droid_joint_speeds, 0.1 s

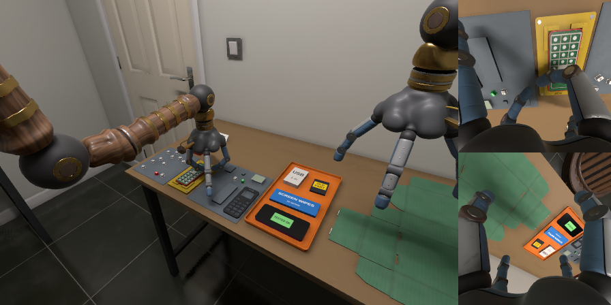R joints 55 76 -109 105 71 -76 -34, 624 -267 1045, 0 0 -100, 0 100 0, 195, tips 0 -110 179, 109 0 179, 0 109 179, -109 0 179. L joints 6 7 -4 89 0 -96 -49, 591 263 840, 0 1 -100, -69 73 1, 16, tips 0 18 163, 146 0 158, 0 -18 163, -146 0 158. Torso joints 585. Base. Camera 105 -255 1358, 64 55 -53, 63 -78 -5

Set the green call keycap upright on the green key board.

[0.00, 0.00, 0.00, 0.00, 0.00, 0.00, 0.00, 0.00, 0.000, 0.000, 0.000, 0.000, 0.000, 0.000, 0.000, 0.000, 0.000, 0.000, 0.000, 0.000, -0.24, 0.15, 0.03, -0.20, 0.07, 0.01, 1.74, 0.92, 0.000, 0.000, 0.000, 0.000, 0.000, 0.000, 0.000, 0.000, 0.000, 0.000, 0.000, 0.000, 0.000, 0.000, 0.000, 0.00]
